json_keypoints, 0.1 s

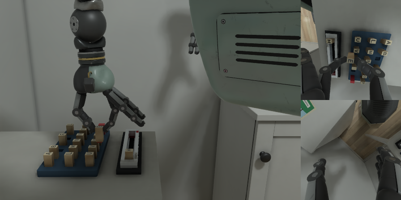R 412 -477 246, 0 0 -100, 0 100 0, 126, tips 0 -75 145, 23 74 147, 0 74 147, -23 74 147. L 436 16 93, -6 -1 -100, 77 64 -5, 14, tips 0 16 145, 23 -102 130, 0 -16 147, -23 -103 129. Base. Camera -24 403 325, 59 -76 -27, -78 -62 1
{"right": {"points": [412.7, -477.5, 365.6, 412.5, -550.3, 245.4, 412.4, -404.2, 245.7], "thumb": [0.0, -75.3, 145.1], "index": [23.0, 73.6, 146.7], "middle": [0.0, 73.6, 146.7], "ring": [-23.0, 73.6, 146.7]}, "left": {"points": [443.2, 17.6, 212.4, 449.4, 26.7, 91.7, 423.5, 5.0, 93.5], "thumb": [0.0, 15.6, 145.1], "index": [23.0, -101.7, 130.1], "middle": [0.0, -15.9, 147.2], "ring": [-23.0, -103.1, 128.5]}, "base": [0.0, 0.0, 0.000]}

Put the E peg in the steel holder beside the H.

{"right": {"points": [412.8, -477.4, 365.7, 412.5, -550.2, 245.6, 412.5, -404.2, 245.8]}, "left": {"points": [403.5, -1.7, 210.7, 403.6, 3.0, 90.3, 387.9, -10.1, 91.5], "thumb": [0.0, 11.1, 143.4], "index": [23.0, -103.8, 128.7], "middle": [0.0, -8.1, 144.8], "ring": [-23.0, -103.6, 128.9]}, "base": [0.0, -0.1, 0.000]}
